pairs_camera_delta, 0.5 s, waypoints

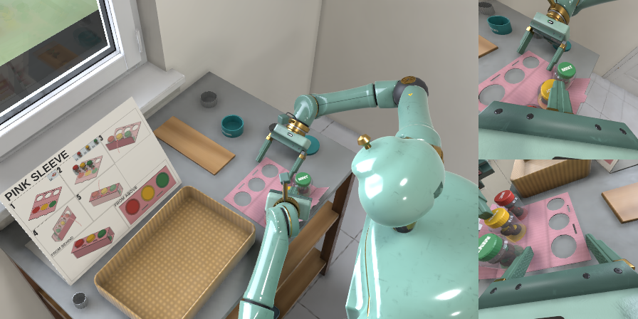R 106 23 1499, -50 86 3, -77 -46 43, 103. L 148 88 1368, 23 -29 93, 96 20 -17, 0. Base. Camera 1189, -1 -64 -77

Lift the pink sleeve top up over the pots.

R: position x=-2 y=-3 z=+0 rotation rx=-0.1 ry=+0.2 rz=-0.5 grip=-1 | L: position x=-2 y=+9 z=+11 rotation rx=-2.2 ry=-0.2 rz=-0.1 | base forward=+0 left=+0 turn_left=+0.0
